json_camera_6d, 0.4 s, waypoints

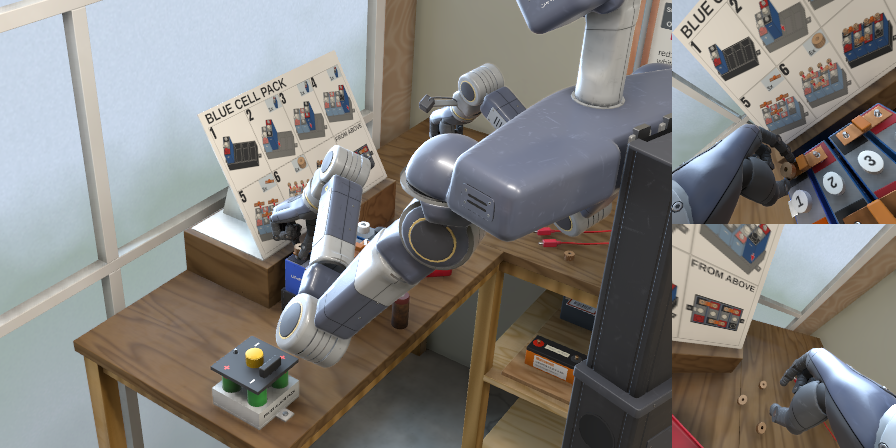R 227 -149 1996, -1 85 53, -34 -50 80, 16, tips 15 25 124, 16 69 125, 7 43 74, -10 40 66, -21 39 60. L -68 44 1734, -1 85 52, 80 31 -50, 7, tips 4 -31 124, 26 -61 125, 7 -45 70, -10 -42 62, -22 -41 56. Base. Camera 1085, 1 -85 -52
{"right": {"position": [0.227, -0.149, 1.996], "rotation": [-0.941, 0.170, -0.292, -0.338, -0.498, 0.799], "gripper": 0.016, "thumb": [0.015, 0.025, 0.124], "index": [0.016, 0.069, 0.125], "middle": [0.007, 0.043, 0.074], "ring": [-0.010, 0.040, 0.066], "little": [-0.021, 0.039, 0.060]}, "left": {"position": [-0.068, 0.044, 1.734], "rotation": [0.593, -0.417, 0.688, 0.805, 0.314, -0.504], "gripper": 0.007, "thumb": [0.004, -0.031, 0.124], "index": [0.026, -0.061, 0.125], "middle": [0.007, -0.045, 0.070], "ring": [-0.010, -0.042, 0.062], "little": [-0.022, -0.041, 0.056]}, "base": [0.000, 0.000, 0.000]}

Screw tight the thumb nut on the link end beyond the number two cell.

{"right": {"position": [0.227, -0.149, 1.996], "rotation": [-0.941, 0.170, -0.292, -0.338, -0.499, 0.798], "gripper": 0.016, "thumb": [0.015, 0.025, 0.124], "index": [0.016, 0.068, 0.125], "middle": [0.007, 0.043, 0.074], "ring": [-0.010, 0.040, 0.066], "little": [-0.021, 0.039, 0.060]}, "left": {"position": [-0.068, 0.043, 1.734], "rotation": [0.594, -0.417, 0.688, 0.804, 0.315, -0.504], "gripper": 0.012, "thumb": [0.017, -0.029, 0.124], "index": [0.016, -0.063, 0.125], "middle": [0.007, -0.045, 0.069], "ring": [-0.010, -0.042, 0.062], "little": [-0.022, -0.041, 0.056]}, "base": [0.000, 0.000, 0.000]}
